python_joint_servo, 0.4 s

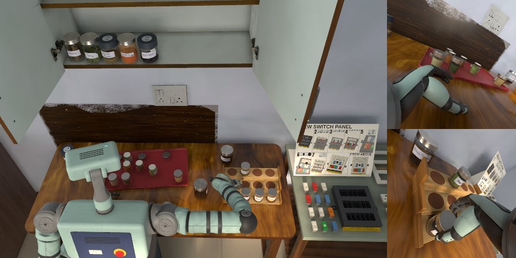R joints -22 90 11 120 62 -75 112, 390 -522 790, 0 1 -100, 65 -76 -1, 59, tips 13 3 104, 18 75 105, 3 75 106. L joints -21 11 -15 128 61 -34 35, 347 83 749, 24 -91 -34, -97 -26 0, 66, tips 13 0 105, 18 -79 106, 3 -78 105. Torso joints 166. Base. Camera -560 -408 2267, 68 5 -73, 4 -100 -4
right.servo_j([-0.387, 1.564, 0.196, 2.090, 1.076, -1.317, 1.957])
right.gripper.move(0.059)
right.move_thumb(0.013, 0.003, 0.104)
right.move_index(0.018, 0.075, 0.105)
right.move_middle(0.003, 0.075, 0.106)
left.servo_j([-0.358, 0.194, -0.267, 2.237, 1.066, -0.600, 0.606])
left.gripper.move(0.066)
left.move_thumb(0.013, 0.000, 0.105)
left.move_index(0.018, -0.079, 0.106)
left.move_middle(0.003, -0.078, 0.105)
torso.move(0.166)
base.move(0.000, 0.000, 0.000)

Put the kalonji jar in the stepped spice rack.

right.servo_j([-0.383, 1.565, 0.191, 2.097, 1.076, -1.323, 1.965])
right.gripper.move(0.048)
right.move_thumb(0.013, 0.009, 0.104)
right.move_index(0.018, 0.069, 0.105)
right.move_middle(0.003, 0.069, 0.106)
